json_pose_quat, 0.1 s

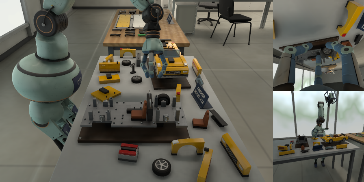R 445 -199 130, 2 -45 -89, 76 -57 31, 43, tips 0 -28 146, 27 16 147, -25 14 147. Base. Camera 396 -1085 550, -2 87 -49, 100 2 0
{"arm": {"position": [0.445, -0.199, 0.130], "rotation": [0.213, 0.883, 0.409, -0.087], "gripper": 0.043, "thumb": [0.000, -0.028, 0.146], "index": [0.027, 0.016, 0.147], "middle": [-0.025, 0.014, 0.147]}, "base": [0.000, 0.000, 0.000]}

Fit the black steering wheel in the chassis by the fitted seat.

{"arm": {"position": [0.433, -0.163, 0.129], "rotation": [0.164, 0.789, 0.582, -0.112], "gripper": 0.032, "thumb": [0.000, -0.021, 0.144], "index": [0.019, 0.011, 0.144], "middle": [-0.017, 0.009, 0.144]}}
